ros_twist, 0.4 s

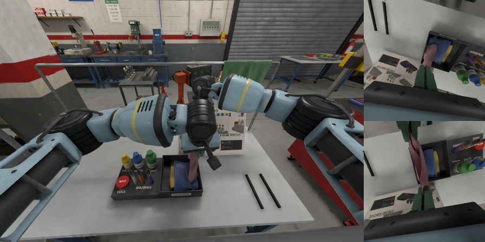R 495 -86 1078, -13 11 -99, 0 99 11, 3. L 374 -85 1083, 25 -12 -96, -1 99 -13, 3. Base. Camera 98 -5 1454, 79 -4 -62, -5 -100 0

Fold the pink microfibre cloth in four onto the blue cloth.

right_twist: {linear: {x: -0.005, y: 0.026, z: -0.059}, angular: {x: -0.08, y: -0.01, z: 0.00}}
right_gripper: {position: 0.003}
left_twist: {linear: {x: -0.003, y: 0.026, z: -0.058}, angular: {x: 0.08, y: 0.00, z: 0.00}}
left_gripper: {position: 0.004}
cmd_vel: {linear: {x: 0.000, y: 0.000}, angular: {z: 0.000}}
